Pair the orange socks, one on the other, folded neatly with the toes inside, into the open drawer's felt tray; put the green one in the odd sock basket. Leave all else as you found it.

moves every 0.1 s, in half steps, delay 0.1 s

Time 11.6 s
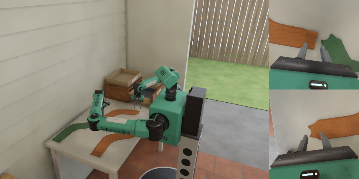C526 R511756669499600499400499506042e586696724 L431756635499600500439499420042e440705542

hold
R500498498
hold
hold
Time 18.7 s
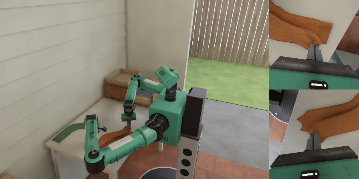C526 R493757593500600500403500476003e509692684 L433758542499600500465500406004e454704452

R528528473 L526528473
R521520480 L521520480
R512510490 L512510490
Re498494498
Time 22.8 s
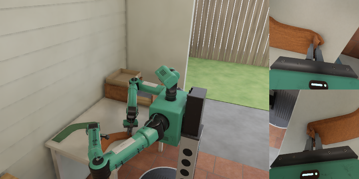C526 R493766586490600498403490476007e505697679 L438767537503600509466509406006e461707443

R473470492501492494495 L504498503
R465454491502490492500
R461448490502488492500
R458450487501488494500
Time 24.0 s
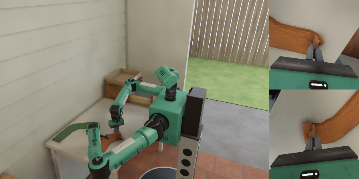C526 R469758577500600500412500452005e497694665 L438767538503600508466509406006e461707443

hold
hold
hold
R496500497500500500527
R489502494
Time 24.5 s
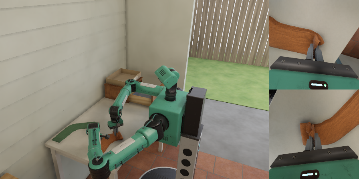C526 R467759576500600500413500451005e497694664 L438767538503600508466509406006e461707443

R482502490
R476502487
R471504482
R466506479
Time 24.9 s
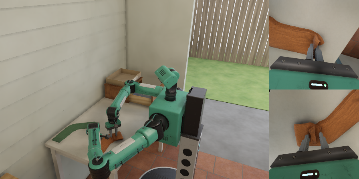C526 R463760574500600500413500451032e495695661 L438767538503600508466509406006e461707443

R462504478
R463498480
R481474492
R501448506
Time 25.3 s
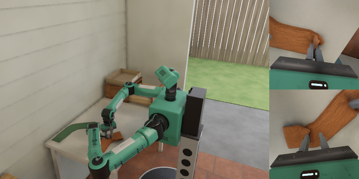C526 R455760569500600500413500451032e493696654 L438767538503600508466509406006e461707443

R518426520 L504498501
R530420535 L504496503
R545444556 L509482516498504502500
R558474575 L513466533493508503500
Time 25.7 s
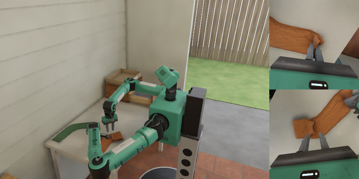C526 R460744576499600500413500451032e496687663 L439766539503600508465508407006e460707445

R565494583 L520448549491512504500
R566500585500502498500 L525438558489514504500e450484565
R568502584 L528438563491520504500e449476569
R569502582500502500500e561500582 L529440567495526503500e454480576
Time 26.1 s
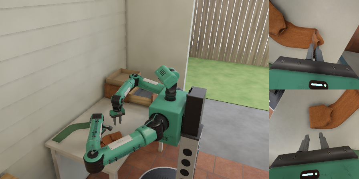C526 R472744592500600500413500451032e504687677 L442755549500600501457501410006e452705454

R566500583e567498581 L530444570498532500500
R566500583e572502578 L532454570500534500500
R566502583500502498500e577506573 L540480561500534500500
R565500581e581508570 L549502551500536500500
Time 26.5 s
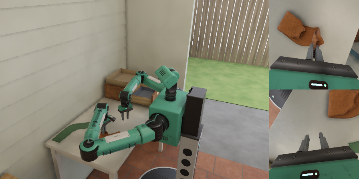C526 R488744613499600500412499452032e523687699 L450745565500600500434500425006e442701473

R555500569e576504559 L557524540500536500500
R542500552 L558538535502534500500
R525500528 L554544527502530500500
R509500508 L546540524500524500500
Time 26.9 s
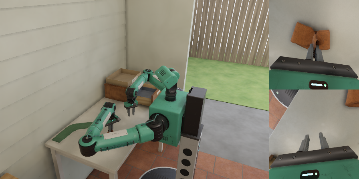C526 R497745624499600500412499453032e535687708 L461751572499600500419500442006e439703481

L537532518500518500500
L528524514500512500500
L517512508500506500500
hold
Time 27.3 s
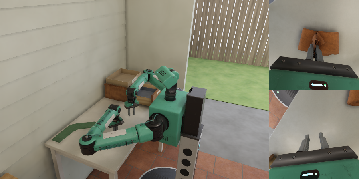C526 R497745625500600500412500453032e536688709 L468758576500600500412500452006e438708488

hold
hold
hold
R502498500500500500540 L507498504500502500526
R502498500500500500540 L515498507
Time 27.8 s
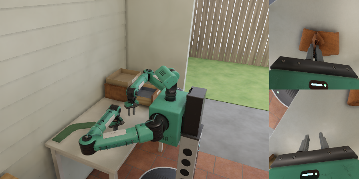C526 R497745625500600500412500453044e536688709 L468758577500600500412500453018e437708489

R502498500500500500531 L522500511500500500500
L528502514
L534502515
L537502518
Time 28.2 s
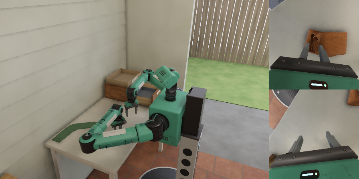C526 R497745625500600500412500453075e536688709 L474758579500600500412500453032e436709495

L539504518
L537504518
L537502518e496500538
L533496517
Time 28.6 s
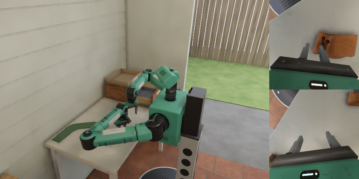C526 R497745625500600500412500453075e536688709 L481759583500600500412500453032e436710502

L519474508
L501448496
L488424481
R499500494 L476418468
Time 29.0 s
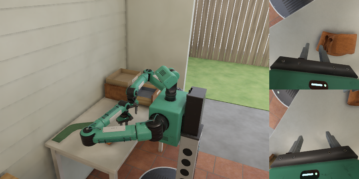C526 R497745625500600500412500453075e536688709 L483752584500600500412500453032e435707506

R489502473500500502500 L458434448
R476506448499500504500 L442460433
R463510423497500505500 L434474423
R456512409497500505500 L435480421
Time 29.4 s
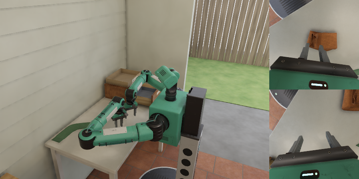C526 R493746617498600499412498453075e530688705 L473739572500600500412500453032e436700491

R455514403497500505500e417506426 L434482423
R453514402496500507500e423504421 L434482423
R452514404496500507500 L436480423
R456514407496500507500 L436480425
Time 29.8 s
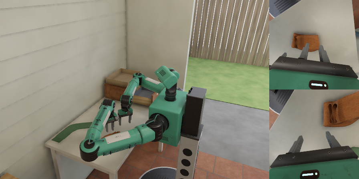C526 R481750593494600497412493453075e509690684 L456735553500600501412500453032e447698463

R463512421496500507500 L436482425
R471508441497500505500 L435482427
R486504469497500504500 L447482440
L460486455e526492464
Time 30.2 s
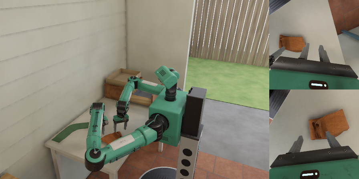C526 R475752580491599495412489453075e502692674 L443732539500600501412500453032e454698451

R502498502 L480492478
L495496493
hold
hold
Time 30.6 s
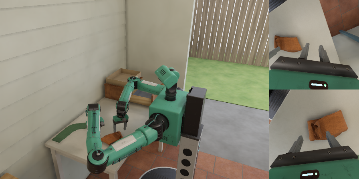C526 R475752580490599495412489453075e501692673 L439731534500600500412500453032e458697446

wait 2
L504498503
L503498505
hold
L504496501
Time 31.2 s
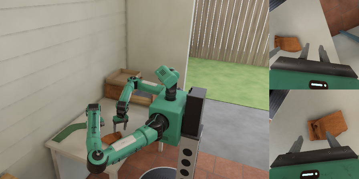C526 R475752580490599495412489453075e501692673 L439731535500600500412500453032e458697446

hold
hold
R502508500
R500520500
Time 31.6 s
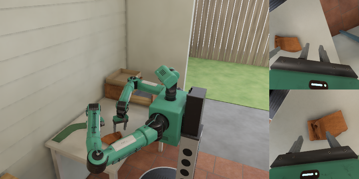C526 R475752580490599495412489453075e501692673 L440731535500600500412500453032e458697446

R496532499
R494538499
R496542499
R496540499
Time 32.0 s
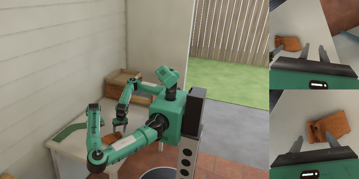C526 R473758579490599495412489453075e500696672 L440731535500600500412500453032e458697446

R496534499
R496524499
R500514502
hold
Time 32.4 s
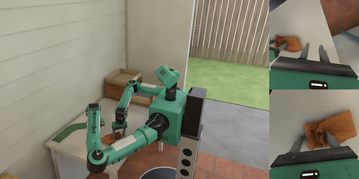C526 R472765579490599495412488453075e500700671 L440730535500600500412500453032e458697446

hold
hold
hold
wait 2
R495508497500500498460
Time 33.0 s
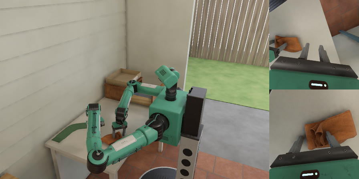C526 R472765579489599494413488453075e500700672 L440731535500600500412500453032e458697446

R487506493500500498460
R489508496503500496460
R496510499503500496490
R500510500503500496490
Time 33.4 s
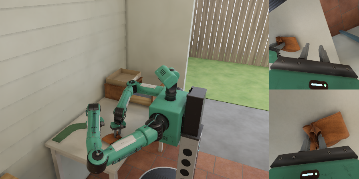C526 R469765577489599494413487453025e499700670 L440731535500600500412500453032e458697446

R498512500501500496490 L502498502
R495512497500500498490
R495510497500500498490
R493508496502500498490
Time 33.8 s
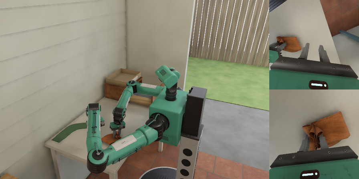C526 R468765577489599494413488453028e499700669 L440731535500600500412500453032e458697446

R496502497503500496490
R496478499503500495490
R494452499504500491490
R500422510507500487493
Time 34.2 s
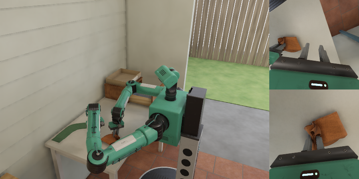C526 R466762576492600496412491453014e498699667 L439731535500600500412500453032e458697446

R508408528509498486493
R520424559506496491494
R533448587501494496494
R540462600500494500495
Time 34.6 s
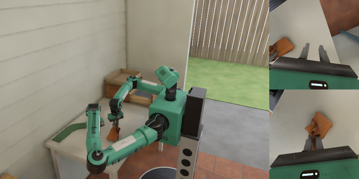C526 R470744588500600500413500450011e503688675 L439731535500600500412500453032e458697446

R540466600500492500500
R541470596500492498500
R541470596500494498500
R541468598500494500500
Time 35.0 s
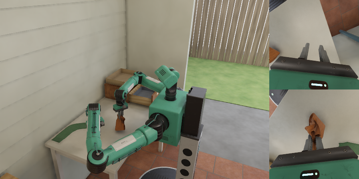C526 R477738607500600500416500446011e513686689 L439731535500600500412500453032e458697446

R540468600500492500500e585488571
R541468598502492498500
R541468598502494498500
R539468598500494500500
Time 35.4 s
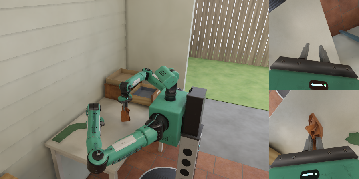C526 R486731628500600500419500441011e532684705 L439731535500600500412500453032e458698446

R541468598500492500500
R541468598500492498500e597498543
R541468598500492498500
R539468598502494500500
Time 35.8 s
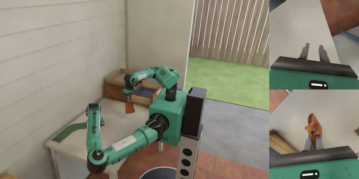C526 R494725650500600499422500437011e554684717 L439731535500600500412500453032e458698446

R541470598502494500500
R541468596500492500500
R539468598500492500500e583506511
R539470598502492498500e578504508
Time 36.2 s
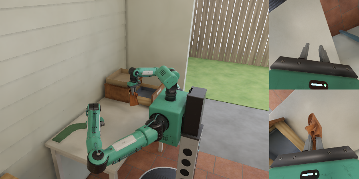C526 R503718672500600499426499433011e575686722 L440731535500600500412500453032e458698446

R539472596502494498500e571508504
R539480600502494500500e569508500
R538492602502492500500
R538504602500494500500
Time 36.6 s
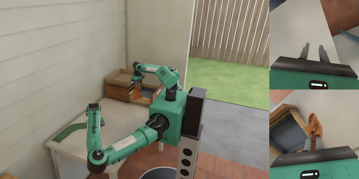C526 R511713694500600500429500429011e592687723 L440731535500600500412500453032e458698446

R537516599500494500500
R535524599
R533528597502496498500
R528524581502496498500
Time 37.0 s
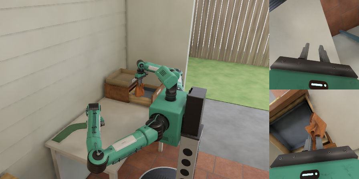C526 R518717716500600499432499427011e605692722 L440730535500600500412500453032e458698446

R520518561502496500500
R512508533
hold
hold
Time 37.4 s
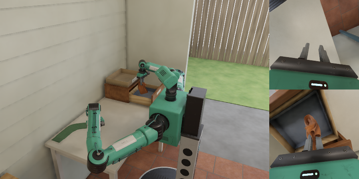C526 R522721727500600500433500425011e610694721 L440730535500600500412500453032e458698446

hold
hold
hold
R501498496
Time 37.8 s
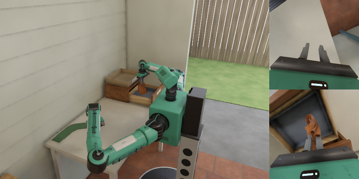C526 R522721727500600500433500426011e610694721 L440731535500600500412500453032e458698446

R499498496500498500500
hold
hold
hold
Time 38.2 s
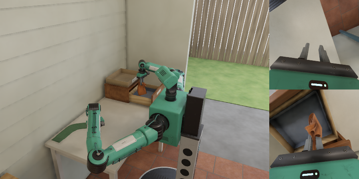C526 R521721727500600500434500425011e610694721 L440731535500600500412500453032e458698446

hold
hold
hold
hold
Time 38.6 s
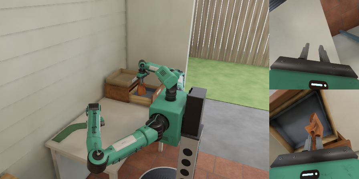C526 R521721727500600500434500425011e610694721 L440731535500600500412500453032e458698446

hold
hold
hold
hold
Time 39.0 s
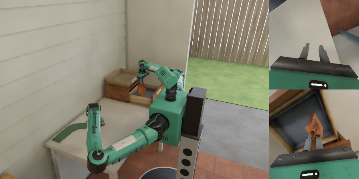C526 R521721727500600500434500425011e610694721 L440731535500600500412500453032e458698446

hold
hold
hold
hold
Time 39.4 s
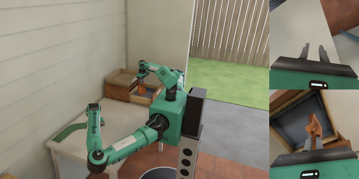C526 R522721727500600500434500425011e610694721 L440731535500600500412500453032e458698446

hold
hold
hold
hold
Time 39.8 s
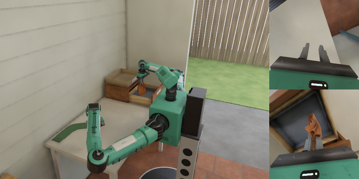C526 R522721727500600500434500425011e610694721 L440731535500600500412500453032e458698446

hold
hold
hold
hold
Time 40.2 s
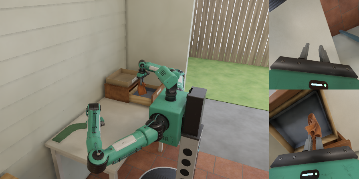C526 R522721727500600500434500425011e610694721 L440731535500600500412500453032e458698446

hold
hold
hold
hold
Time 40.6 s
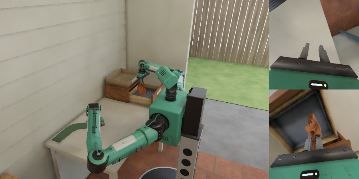C526 R521721727500600500434500425011e610694721 L440731535500600500412500453032e458698446

hold
hold
R501524496
R499554494
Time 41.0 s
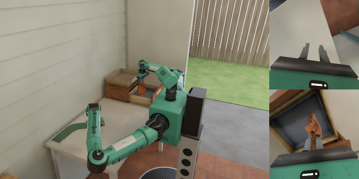C526 R521721727500600500434500425011e610694721 L440731535500600500412500453032e458698446

R497580493
R499592496
R512582509
R526566524
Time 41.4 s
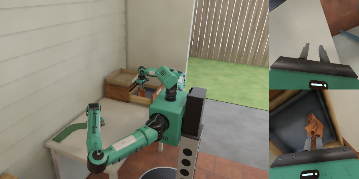C526 R521739726501600500434500425011e612697721 L440731535500600500412500453032e458698446

R534554534
R535548536
R533540536
R528530530
